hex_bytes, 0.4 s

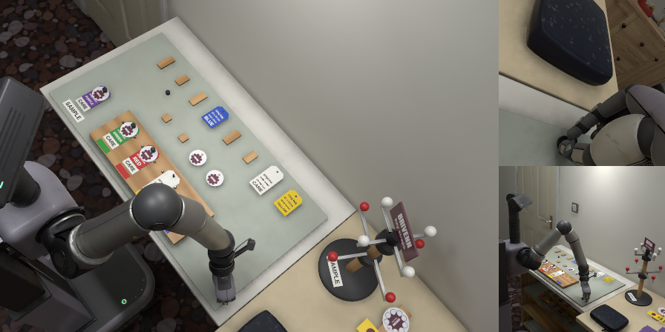R 83 1285 207, 0 100 0, 17 0 -99, 0, tips 13 31 104, 14 47 105, 5 36 62, -8 34 55. Base. Camera 1314, 10 90 42, 99 -11 0

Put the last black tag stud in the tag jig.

8027EB6E38027FD7F0FFF8008008008008008008008017F28008007F1800800800
